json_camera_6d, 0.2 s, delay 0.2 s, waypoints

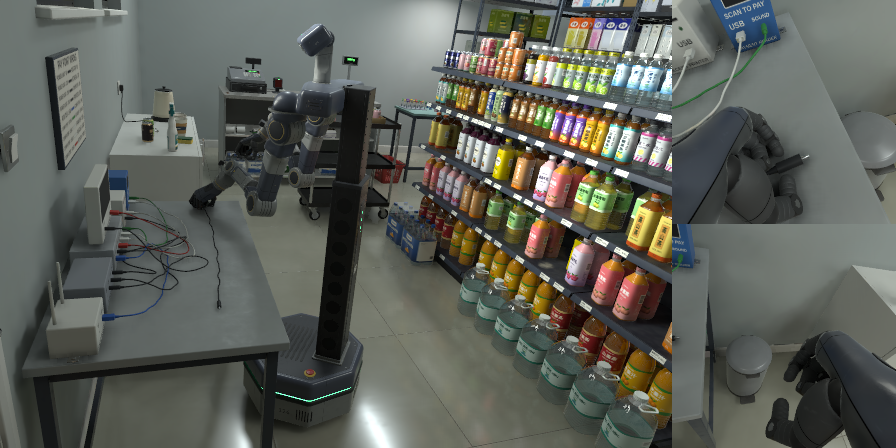R -419 -291 2215, -18 98 3, -96 -18 20, 10, tips 17 29 106, 18 65 108, 7 44 74, -10 40 66, -22 39 60. L -570 -69 2057, -25 73 63, 89 -9 45, 11, tips 17 -28 106, 17 -66 108, 6 -43 74, -10 -40 66, -21 -39 59. Base. Camera 752, 10 -92 -37
{"right": {"position": [-0.419, -0.291, 2.215], "rotation": [-0.199, -0.002, -0.980, -0.963, -0.185, 0.196], "gripper": 0.010, "thumb": [0.017, 0.029, 0.106], "index": [0.018, 0.065, 0.108], "middle": [0.007, 0.044, 0.074], "ring": [-0.010, 0.040, 0.066], "little": [-0.022, 0.039, 0.060]}, "left": {"position": [-0.570, -0.069, 2.057], "rotation": [-0.385, -0.676, 0.628, 0.888, -0.085, 0.452], "gripper": 0.011, "thumb": [0.017, -0.028, 0.106], "index": [0.017, -0.066, 0.108], "middle": [0.006, -0.043, 0.074], "ring": [-0.010, -0.040, 0.066], "little": [-0.021, -0.039, 0.059]}, "base": [0.000, 0.000, 0.000]}

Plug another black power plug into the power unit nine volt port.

{"right": {"position": [-0.419, -0.291, 2.213], "rotation": [-0.201, -0.004, -0.979, -0.962, -0.188, 0.199], "gripper": 0.011, "thumb": [0.017, 0.028, 0.106], "index": [0.017, 0.066, 0.108], "middle": [0.006, 0.044, 0.074], "ring": [-0.010, 0.040, 0.066], "little": [-0.021, 0.039, 0.059]}, "left": {"position": [-0.570, -0.061, 2.060], "rotation": [-0.384, -0.677, 0.628, 0.888, -0.085, 0.451], "gripper": 0.012, "thumb": [0.017, -0.028, 0.106], "index": [0.017, -0.065, 0.108], "middle": [0.006, -0.043, 0.074], "ring": [-0.010, -0.040, 0.066], "little": [-0.021, -0.039, 0.059]}, "base": [0.000, 0.000, 0.000]}
